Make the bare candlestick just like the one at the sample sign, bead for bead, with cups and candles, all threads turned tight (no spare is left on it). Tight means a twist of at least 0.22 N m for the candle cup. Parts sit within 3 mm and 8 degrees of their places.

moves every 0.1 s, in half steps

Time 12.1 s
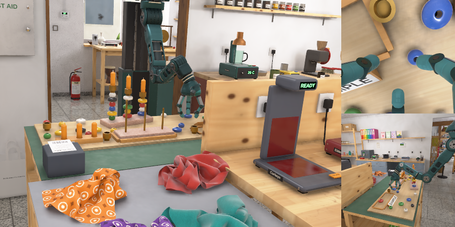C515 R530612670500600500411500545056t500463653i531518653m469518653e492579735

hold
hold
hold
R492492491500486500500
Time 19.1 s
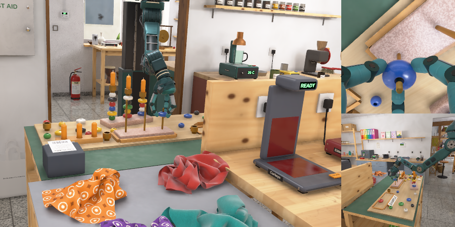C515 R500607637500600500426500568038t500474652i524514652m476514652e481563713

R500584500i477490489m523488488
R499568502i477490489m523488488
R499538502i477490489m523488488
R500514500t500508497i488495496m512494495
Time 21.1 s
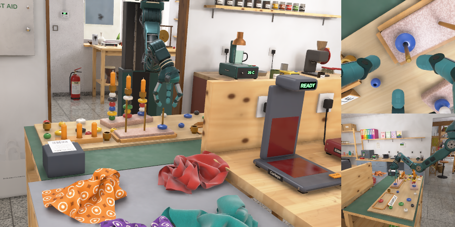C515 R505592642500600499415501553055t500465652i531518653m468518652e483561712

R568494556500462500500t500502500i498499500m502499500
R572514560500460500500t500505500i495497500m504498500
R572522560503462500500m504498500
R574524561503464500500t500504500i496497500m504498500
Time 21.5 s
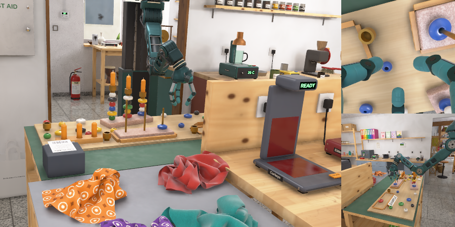C515 R520595654500600500404500527046t500469652i527516653m472516652e489565717

R577524564501466498500t500501500
R575524563500464500500t500506498i492495497m508495497
R569524561500462500500t500501500i498499500m501499500
R568522556500462500500t500505499i494497498m505497498
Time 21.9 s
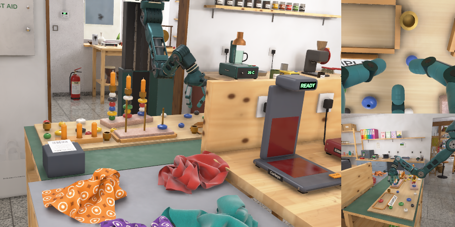C515 R535600667500600499400500501037t500473652i522513652m477514651e495570723

R566522555503460500500t500498501i503502501m498501501
R568520556503460500500
R566520555501460498500
R568522556500460500500m499501501
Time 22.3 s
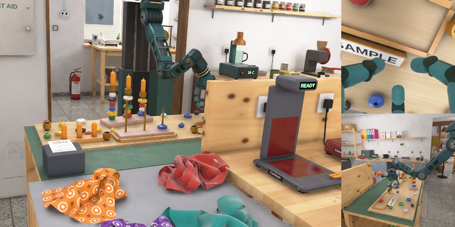C515 R549605679500600500404500471040t500471652i524514652m476514652e502571728

R566522555500460500500
R566520555500460500500
R566520555501460498500
R566520555501460498500
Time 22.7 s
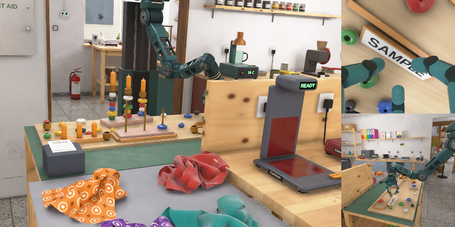C515 R563609691500600500417500445041t500471652i524514652m475514652e509570731

R566520555501460498500
R568524556500462500500
R566528555500462500500
R552534544500470500500
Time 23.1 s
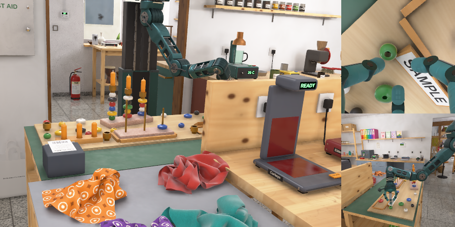C515 R577615702499600500435500424041t500471652i524514652m475514652e518567734

R533536529501480498500
R514526514501490498500
hold
hold
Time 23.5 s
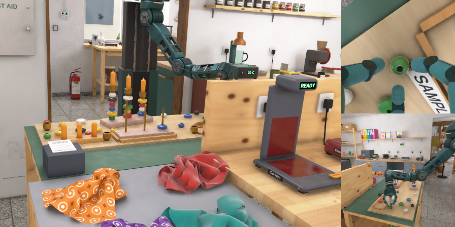C515 R580619705500600500440500420041t500471652i524514652m475514652e521565735

hold
R502514501
R502528501t500502500i498499500m502499500
R500532503t500505500i496498500m504497500
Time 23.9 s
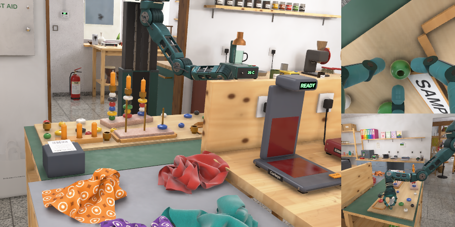C515 R580623705500600500440500420039t500472652i524514652m476514653e521565735

R500526500
R500518500t500505500i496498500m504497500
R498508499t500505500i496498500m504497500
R500502500t500505500i496498500m501500500
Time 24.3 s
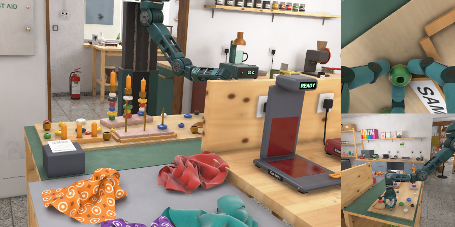C515 R580626705500600500440500420028t500479652i520512653m480512653e521565735

R500502500t500505500i501500500
Rt500505500
Rt500502499i494497498m506497498
Rt500507496i486492494m513492494
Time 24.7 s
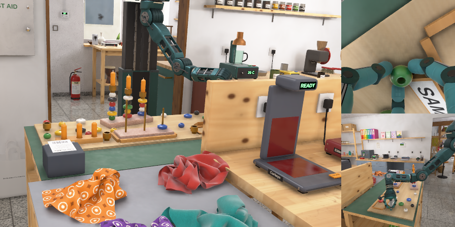C515 R580626705500600500440500420027t500482653i521512653m480512653e521565735

Rt500510494i481489491m518490491
R500498500m516491492
R500494500i483491491
R498486499t500509496m516492492
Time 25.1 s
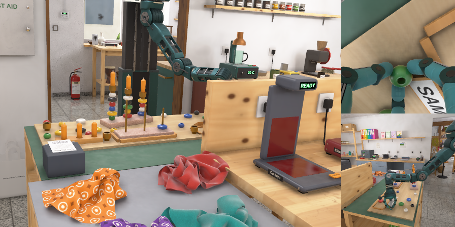C515 R580625705500600500440500420024t500483651i519511652m481511652e521566735

R492462497500504500500m516492492
R485438490500510500500m516492492
R466428475500522500500
R447432460500532500500t500511495i481490490m518491491
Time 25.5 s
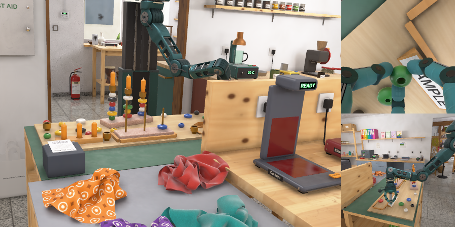C515 R575613702500600500432500427024t500483651i519511652m481511652e518567735

R433448452500536500500t500512494i479488488m520490489
R430462449502536501500t500514493i477487487m522489488
R432472451502538501500m522489488
R433478452499538502500t500511494i480489489m519491490
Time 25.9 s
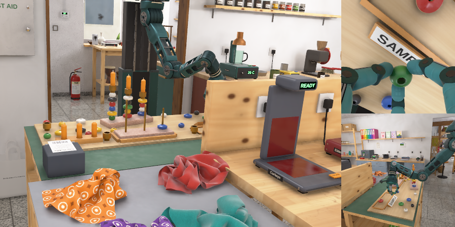C515 R561605691501600500414501448023t500484651i519511652m482511652e510570732

R435480453499538502500t500508496i483491491m516493492
R436480452500538500500i482491491m516493492
R436482452500538500500i482491491m516493492
R433482452500538500500i482491491m516493492
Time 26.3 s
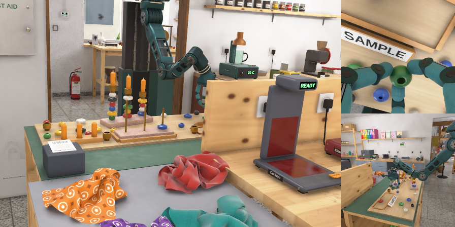C515 R547601681501600500403501474024t500483651i519511652m481511652e503572729

R435482453500538503500i482491491m516493492
R435482453500538503500i482491491m516494492
R436482452499538502500i482491491m516494492
R436480452498536499500i482491491m516494492
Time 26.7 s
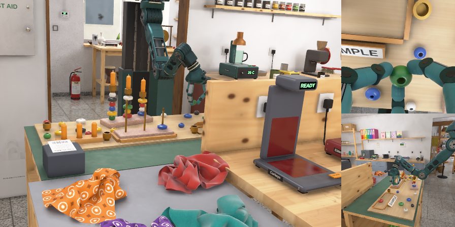C515 R534597671500600500400500501024t500483651i519511652m481511652e496571726

R433480452500536500500i482491491m516494492
R430480449500536500500i482491491m516494492
R426480446499534502500i482491491m517494492
R422478443499532502500i482491491m517494492
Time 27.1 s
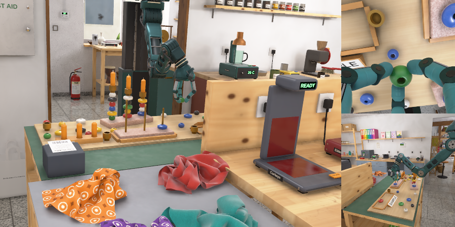C515 R521593662500600500403500524024t500483651i519511652m481511652e490569721

R424478444500532500500i482491491m517494492
R427478447500536500500i482491491m517494493
R429480448499538502500i482491491m517495493
R430480449499538502500i482491491m517495492
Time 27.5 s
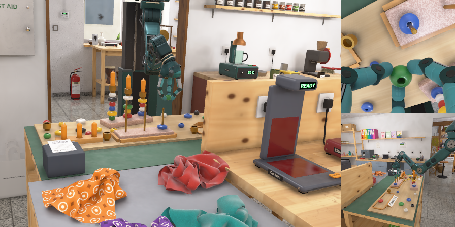C515 R503589649500600500414500551024t500483651i519511652m481511652e483565715

R430480449499538502500i482491491m517495492
R430480449499538502500i482491491m517495492
R430480449500538500500i482491491m517495492
R430480449500538500500i482491491m517495493
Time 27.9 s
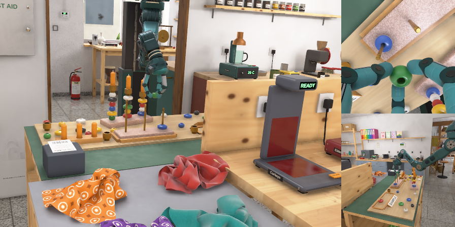C515 R489585638501600501431500573024t500483651i519511652m481511652e477559710

R432478448499538502500i482491491m517495493
R432478448499536502500t500510495i480490489m519494491
R430480449497536500500t500512495i478489488m522493490
R430482449497538500500t500513494i476488486m524492488
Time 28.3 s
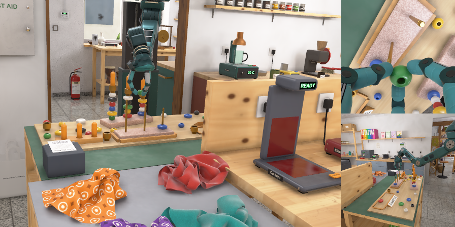C515 R476581629500600500450500587024t500483651i519511652m481511652e471550704

R430484449499538502500i476488486m523492488
R435490453499536502500i476488486m523492488
R455508467499526502500i476488487m523492488
R477520481499514502500i476489487m523492488
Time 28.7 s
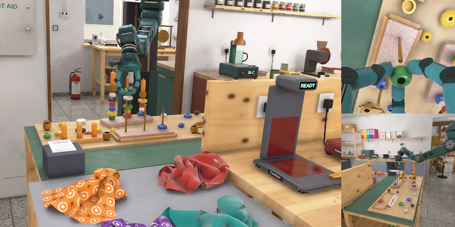C515 R462580619500600501474499597023t500483651i519511652m482511652e466540699

R492518494499506502500i476489487m523492488
Rt501510495i479490489m520494490
Rt500507497i482492491m517496493
Ri481491491m517496493
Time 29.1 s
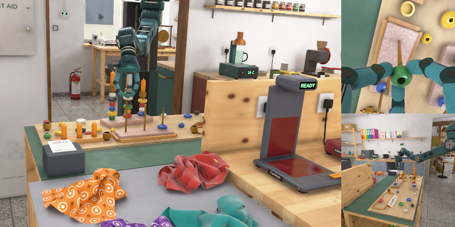C515 R462582619500600500476500597024t500483651i519511652m482511652e466540699

Ri481491490m517496492
R501506498i481491490m517496492
R501512498i481491490m517496492
R501518498i480491490m517496492
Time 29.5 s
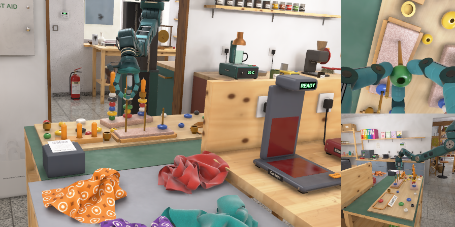C515 R462583618500600500475500597024t500483651i519511652m481511652e466541699

R500522500i480491490m517496493
R500526500i480491490m517496493
R500534500i480491490m517496493
R500558500i480491490m517496493
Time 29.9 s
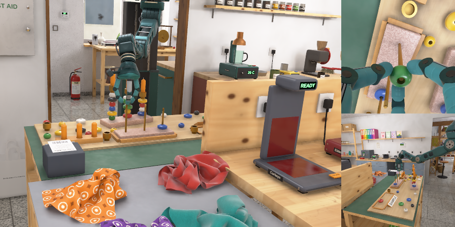C515 R462590618499600500475500597024t500483651i519511652m481511652e466542700

R500580500i480491490m517496493
R500590500498500499500t501509496i479490489m519496492
R500586500t501510495i477489487m521494490
R500560500t501512494i476488486m523493489
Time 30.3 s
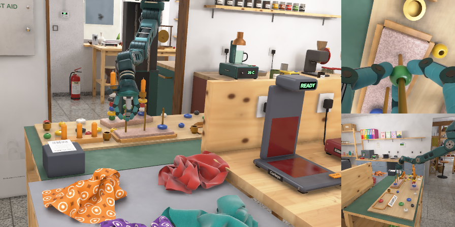C515 R462608619500600500475500597024t500483651i519511652m481511652e466544701

R500528500t500510496i480491490m518493492
R500508500t500503499i493497498m506498498
R500504500500500500500t500499500i501500500m499500500
Rt500498500m499501500
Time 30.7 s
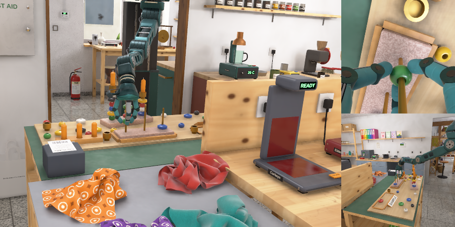C515 R462610618500600500475500597027t500482652i521512653m480511652e466543701

Rt500498500i501501500m499501500
Rt500498500i501501500m498501500
Rt500493500i505503500m495503500
Rt500493501
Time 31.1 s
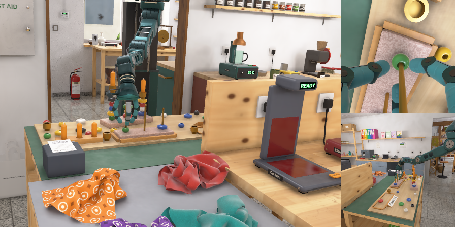C515 R462610618500600500475500597035t500477652i524514653m477513653e466543700

Rt500494501i502501500m498501500
Rt500498500i499499500
R500480500500498500500t500494500i503502500m496502500
R500446500500496500500t500491500i507504500m493504500
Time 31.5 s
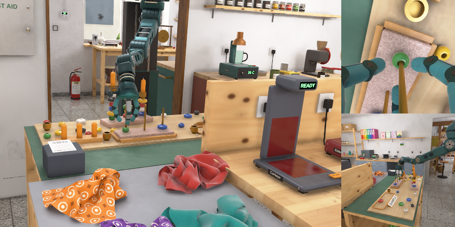C515 R462607618500600500474500597044t500470652i526515653m474515653e466543701

R500416500500496500500t500492500
R500400503500494500500
R511396506500490500500
R524404512503488500500
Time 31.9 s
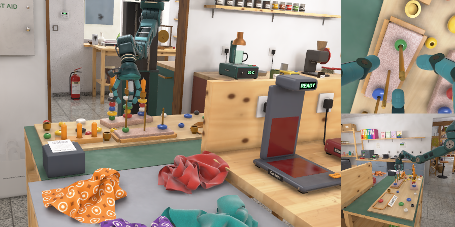C515 R462589619500600499470501595056t500464652i531518653m469518653e466543701

R551436523503482500500
R579476535502476501500
R598508545502472501500
R602522545501472498500
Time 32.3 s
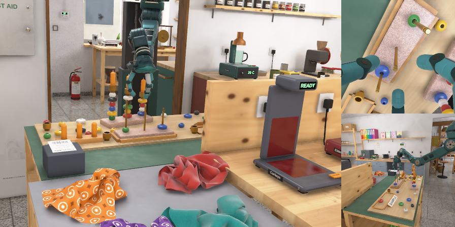C515 R480582626499600499453500588056t500464652i532518653m469518653e472549703

R600526544501472498500
R598528545501472498500
R598528545500472500500
R598528545500472500500
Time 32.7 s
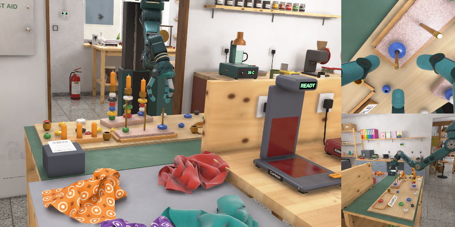C515 R500588636500600499436501577056t500464652i532518653m469518653e482557709

R599526543503472500500
R599526543503472500500
R598528545501472498500
R596528543498472499500
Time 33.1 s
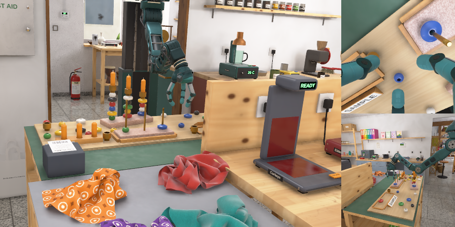C515 R521594645500600500422500562056t500464652i532518653m469518653e491562714

R596526543500472500500
R598526545500474500500
R598526545501474498500
R598528545501472498500
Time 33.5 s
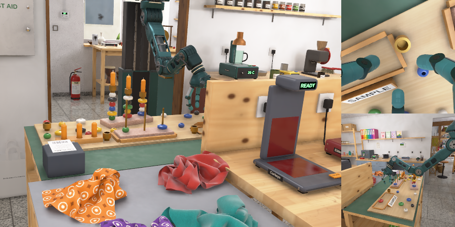C515 R541599654500600500411500546056t500464652i532518653m469518653e500564719

R596526543500472500500
R596526543500472500500
R596526543500472497500
R596530543500472497500
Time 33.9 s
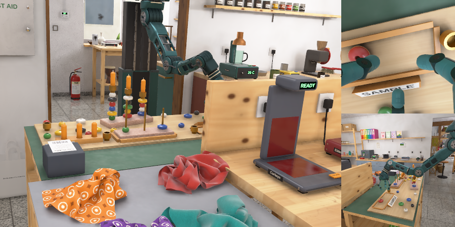C515 R562605663500600500404500526056t500464652i532518653m469518653e509563722

R593536541500474500500
R585546537500476500500
R564552528500482497500
R535552517500488497500
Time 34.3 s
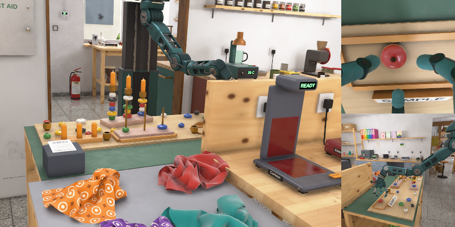C515 R577615671500600500401500511056t500464652i532518653m469518653e518558724

R513536506
R502518501
R498504499
hold
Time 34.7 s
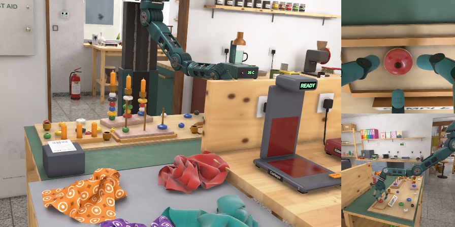C515 R578619671500600500400500510056t500464652i532518653m469518653e519557724

hold
R500508500
R499522502i499499500m501500500
R497530500t500505500i495497500m505497500
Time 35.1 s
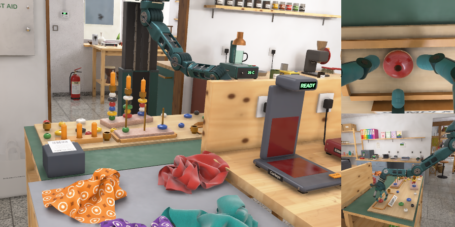C515 R578622671500600500400500510055t500464652i531518653m469518653e519557724

R497528500
R500520500t500505500i495497500m505497500
R501512498t500505500i495497500m505497500
R500506500t500499500i495497500m505497500
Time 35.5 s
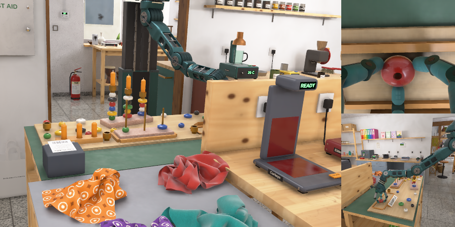C515 R578625671500600500400500510044t500470653i526515653m475515653e519556723

R500502500t500499500i499500500m505497500
Ri500500499m502499500
Rt500509498i490494496m508495497
Rt500516495i481489492m516491492
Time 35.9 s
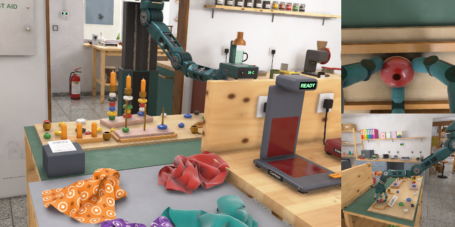C515 R578626671500600500400500510039t500470653i524514652m478513653e519556723

Rt500519493i476486489m522487488
Rt500516494i481489491m518490491
Rt500513495i485491493m514492493
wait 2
R500496500
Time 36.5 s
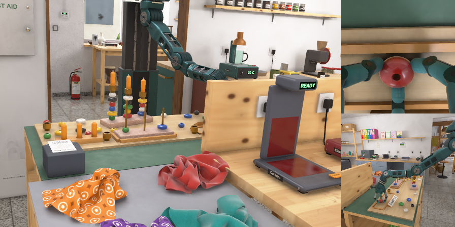C515 R578626671500600500400500510038t500470652i523513652m479512652e519556723

R498488499
R488464496500502500500
R473440489500506500500
R443434478500512500500t500514495i483491493m515491493
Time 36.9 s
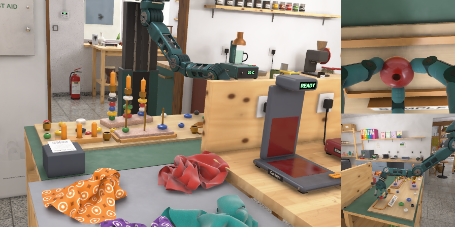C515 R574617669501600500401501513038t500470652i523513652m479512652e517559724

R419442466500516500500t500516494i481489491m517490492
R406454461502518501500t500518493i479488490m519489490
R401460457502520501500t500519493i478488489m520488490
R398464457502520501500
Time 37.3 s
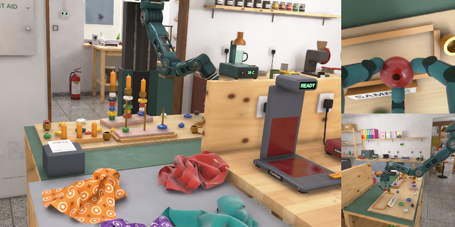C515 R555607661501600500404501526037t500470652i523513652m479512652e507564722

R400468459502520501500
R401466457500520503500
R401466457499520502500t500517493i480489490m517489491
R400464456500520500500t500513495i484491493m513492494
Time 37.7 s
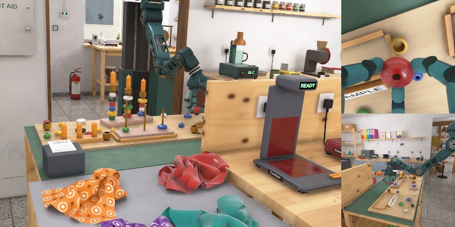C515 R536601653500600500408500538037t500470652i523513652m479512652e498565719

R398466457502520501500m513492494
R400466459502520501500m513492494
R402466460499518502500m513492494
R401464457499518502500
